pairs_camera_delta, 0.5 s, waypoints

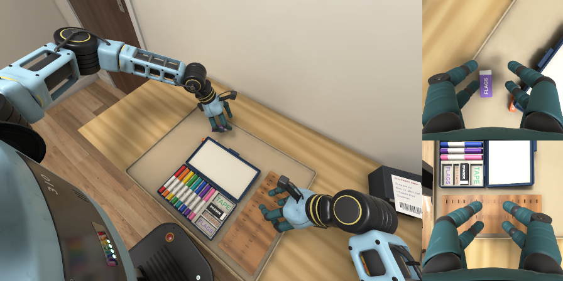R 161 169 516, -36 23 90, 63 -66 42, 30, tips 19 -23 131, 19 23 131, -19 23 131, -19 -23 131. L 53 -68 745, 46 53 72, -7 82 -56, 44, tips 19 30 131, 19 -30 131, -19 -30 131, -19 30 131. Base. Camera 1431, -3 -56 -83

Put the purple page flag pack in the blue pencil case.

R: position x=+0 y=+1 z=-1 grip=+1 thumb thumb_x=+0 thumb_y=+0 thumb_z=+0 index index_x=+0 index_y=+1 index_z=+0 middle middle_x=+0 middle_y=+0 middle_z=+0 ring ring_x=+0 ring_y=+0 ring_z=+0 | L: position x=+2 y=-4 z=+20 rotation rx=+0.3 ry=-1.1 rz=-1.0 thumb thumb_x=+0 thumb_y=+0 thumb_z=+0 index index_x=+0 index_y=+0 index_z=+0 middle middle_x=+0 middle_y=+0 middle_z=+0 ring ring_x=+0 ring_y=+0 ring_z=+0 | base forward=-1 left=+0 turn_left=+0.0
